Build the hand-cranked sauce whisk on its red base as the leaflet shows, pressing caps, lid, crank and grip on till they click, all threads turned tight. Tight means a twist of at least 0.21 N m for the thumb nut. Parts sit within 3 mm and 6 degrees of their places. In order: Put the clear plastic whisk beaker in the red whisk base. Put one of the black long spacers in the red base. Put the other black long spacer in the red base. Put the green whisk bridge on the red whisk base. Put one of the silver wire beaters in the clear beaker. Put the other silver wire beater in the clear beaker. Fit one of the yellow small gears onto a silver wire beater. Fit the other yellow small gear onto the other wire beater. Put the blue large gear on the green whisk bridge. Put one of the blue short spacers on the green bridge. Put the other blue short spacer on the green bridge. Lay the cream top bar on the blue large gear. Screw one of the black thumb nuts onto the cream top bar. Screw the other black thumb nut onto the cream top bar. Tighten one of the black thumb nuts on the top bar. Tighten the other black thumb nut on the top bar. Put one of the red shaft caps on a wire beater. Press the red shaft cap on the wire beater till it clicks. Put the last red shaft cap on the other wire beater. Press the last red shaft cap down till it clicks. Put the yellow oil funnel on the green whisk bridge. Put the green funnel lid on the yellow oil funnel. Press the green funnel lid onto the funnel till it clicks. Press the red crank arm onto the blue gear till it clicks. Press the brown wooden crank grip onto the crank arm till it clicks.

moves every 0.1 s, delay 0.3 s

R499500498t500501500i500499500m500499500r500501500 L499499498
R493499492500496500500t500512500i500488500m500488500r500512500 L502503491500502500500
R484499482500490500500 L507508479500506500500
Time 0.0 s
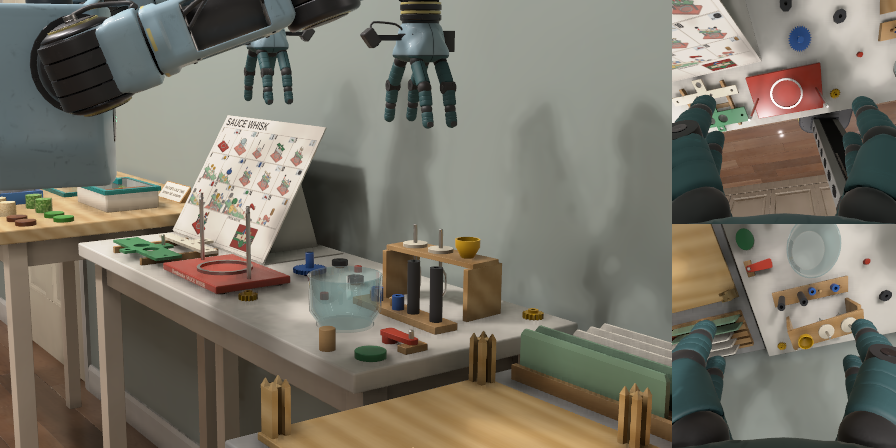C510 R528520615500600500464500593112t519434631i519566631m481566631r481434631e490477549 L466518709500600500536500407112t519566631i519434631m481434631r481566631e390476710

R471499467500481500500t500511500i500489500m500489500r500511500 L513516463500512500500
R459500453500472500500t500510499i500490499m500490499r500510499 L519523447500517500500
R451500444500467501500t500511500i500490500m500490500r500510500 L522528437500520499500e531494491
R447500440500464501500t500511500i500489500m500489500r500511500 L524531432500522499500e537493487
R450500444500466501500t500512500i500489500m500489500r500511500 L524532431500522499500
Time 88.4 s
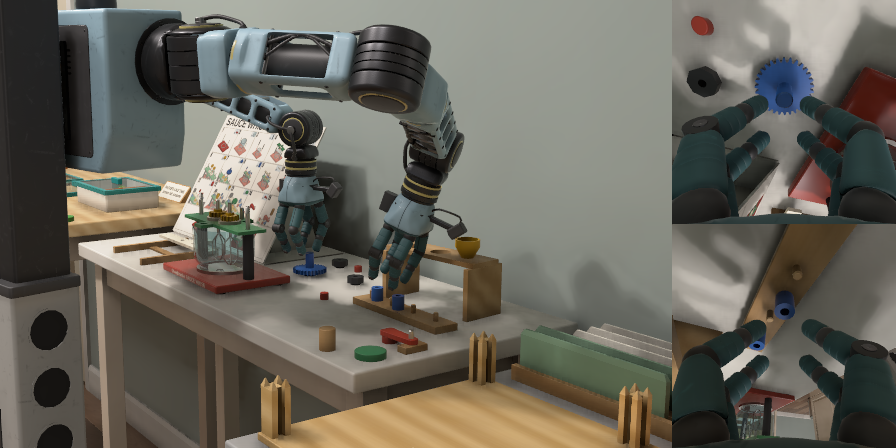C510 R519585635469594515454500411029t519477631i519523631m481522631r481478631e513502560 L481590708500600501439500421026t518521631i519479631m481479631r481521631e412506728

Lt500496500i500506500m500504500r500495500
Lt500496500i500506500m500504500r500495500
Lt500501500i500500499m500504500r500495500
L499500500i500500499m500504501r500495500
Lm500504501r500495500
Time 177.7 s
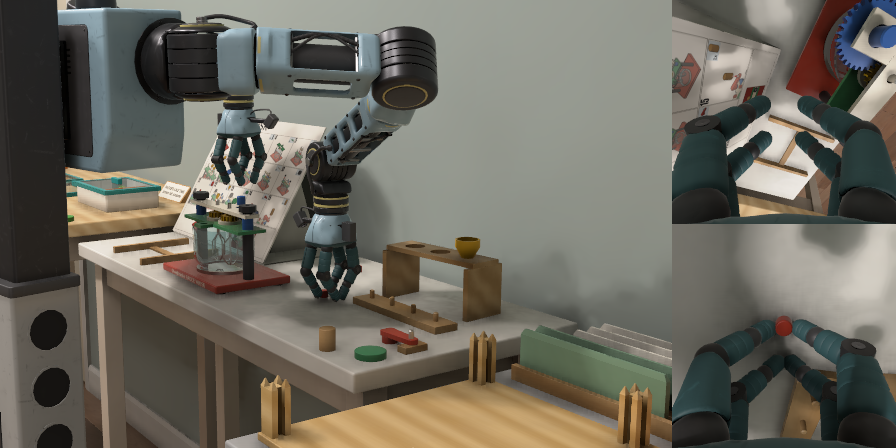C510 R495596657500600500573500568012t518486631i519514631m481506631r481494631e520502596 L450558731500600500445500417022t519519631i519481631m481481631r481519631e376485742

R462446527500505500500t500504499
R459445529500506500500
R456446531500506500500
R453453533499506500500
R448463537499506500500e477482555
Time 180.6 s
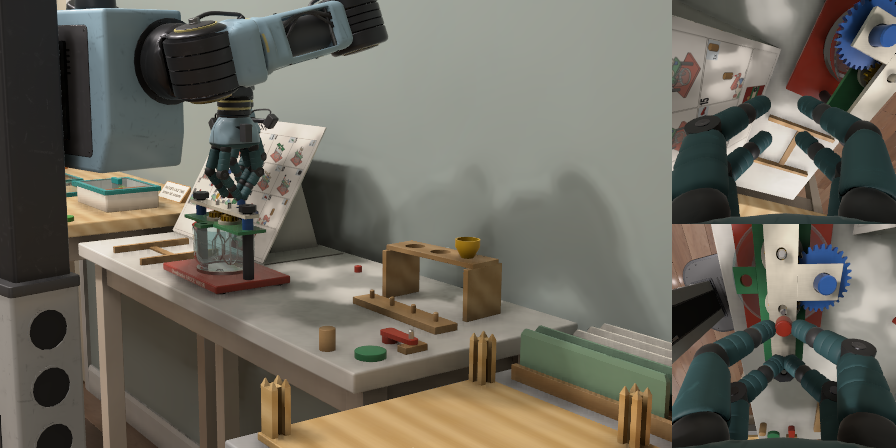C510 R452559689500600500584500554011t519486631i519513631m481506631r481494631e503486635 L450558731500600500445500417022t519519631i519481631m481481631r481519631e376485742

R500507498
R500507499
R499505499
hold
hold
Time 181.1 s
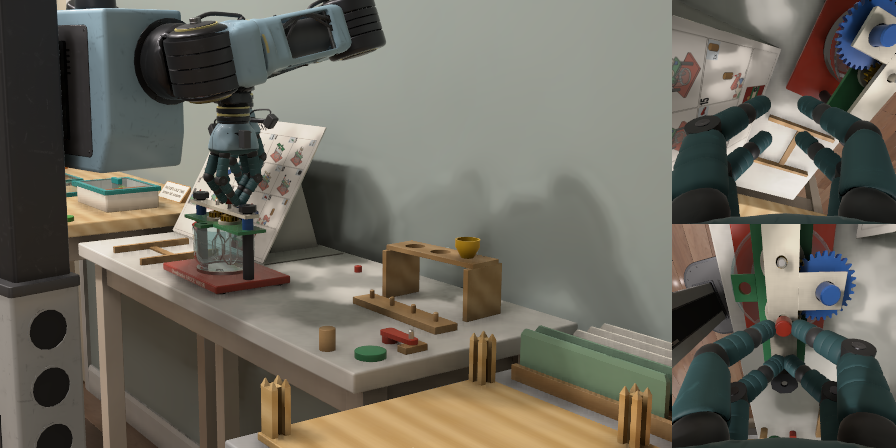C510 R451563690499600500584501554011t519486631i519513631m481506631r481494631e502488636 L450558731500600500445500417022t519519631i519481631m481481631r481519631e376485742

hold
R500498499t500502499i500497499m500496498r500504498
R500496499t500499500i500499500m500501500r500501500
R500493499t500498500i500502500m500502500r500498500
R500491499t500496500i500504500m500504500r500496500
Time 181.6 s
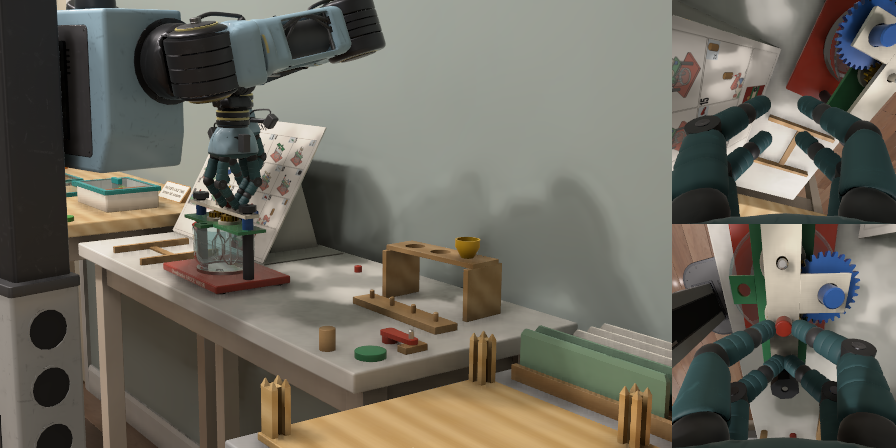C510 R451563690499600500584501554011t518486631i519514631m481506631r481494631e502488636 L450558731500600500445500417022t519519631i519481631m481481631r481519631e376485742

R499489499500500499500t500493500i500508500m500512500r500487500
R499489499t500504500i500496500m500502499r500498499
R499492499t500504500i500496500
R500495499
R500499499t500505500i500495500r500502500
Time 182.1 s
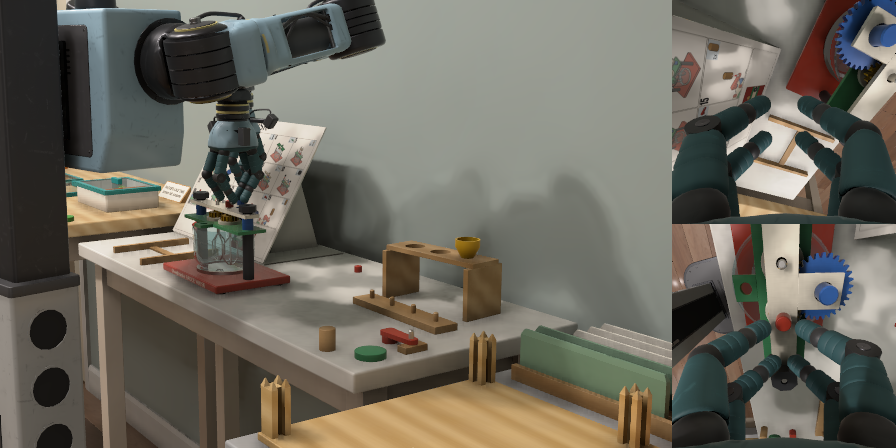C510 R451560690500600500584500554021t519481631i519518631m481514632r481486632e502487636 L450558731500600500445500417022t519519631i519481631m481481631r481519631e376485742

R500501499t500502499i500497499m500496499r500503499
R500502499t500505498i500492497m500491497r500508497
Rt500501500i500498500m500499500r500502500
Rt500503499i500495498m500496498r500505498
Rt500500501i500502501m500503501r500497501
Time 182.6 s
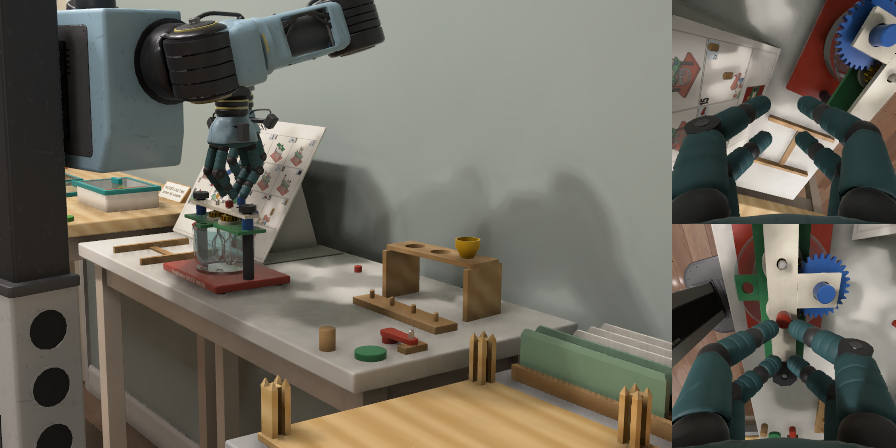C510 R451559690500600500584500554005t519489630i519510630m481508630r481492630e502486636 L450558731500600500445500417022t519519631i519481631m481481631r481519631e376485742

Ri500498500m500498499r500502499
R500500498t500498501i500503501m500502501r500498501
R500501498t500502499i500497499m500496499r500503499
R500502497t500500501i500502501m500502501r500497501
hold
Rt500499501m500503501
hold
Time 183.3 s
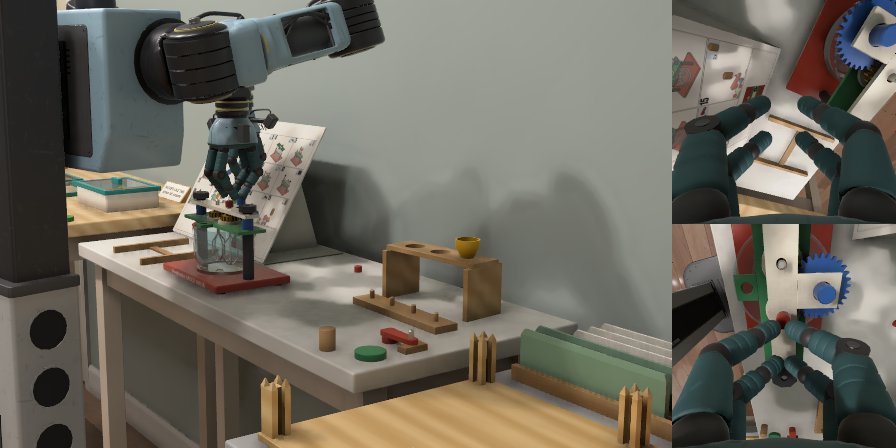C510 R451560690500600500584500554001t518491630i519508630m481507630r481493630e502487636 L450558731500600500445500417022t519519631i519481631m481481631r481519631e376485742

hold
R499502499
R500504499
R500507499
R500508499
R500510499
R500513498
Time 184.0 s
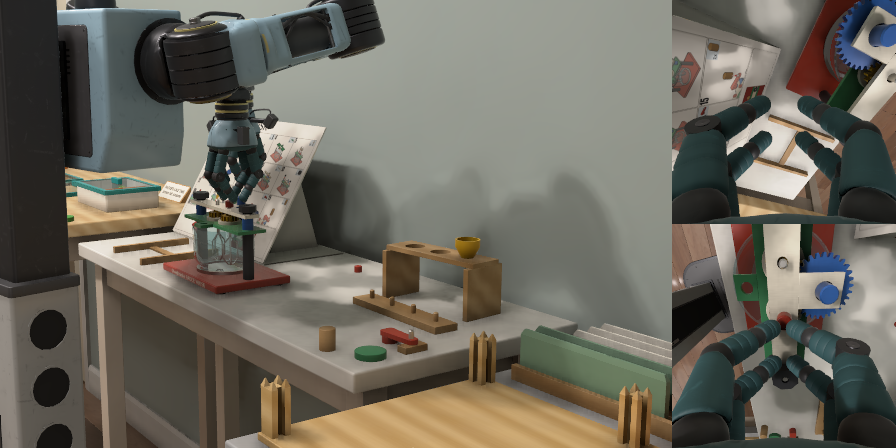C510 R451561690500600500584500554004t518490631i519510631m481510631r481490631e502487636 L450558731500600500445500417022t519519631i519481631m481481631r481519631e376485742

R500513498i500501501
hold
Ri500500502
hold
hold
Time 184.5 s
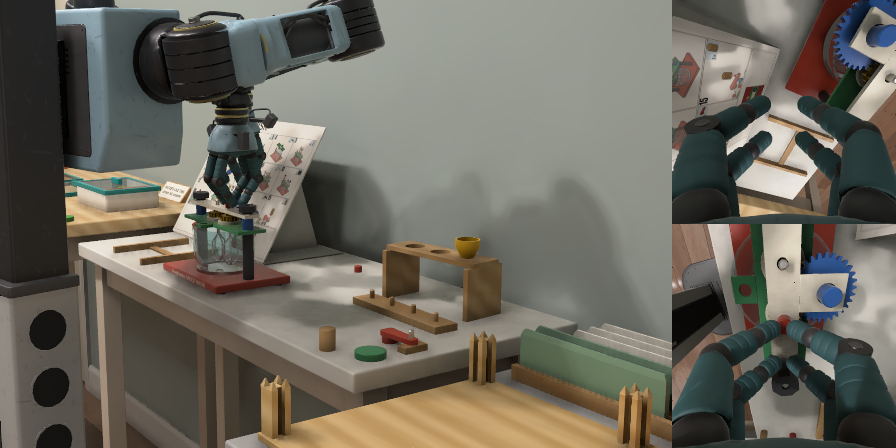C510 R451563690500600502584499554004t518490630i519510630m481510631r481490631e502488636 L450558731500600500445500417022t519519631i519481631m481481631r481519631e376485742

R500504499
R500499499t500492501i500508503m500508500r500493500
R500493499t500488501i500512503m500509500r500491500
R500490498t500488501i500513502
R499488498t500495500i500507500
Rt500501500i500501499
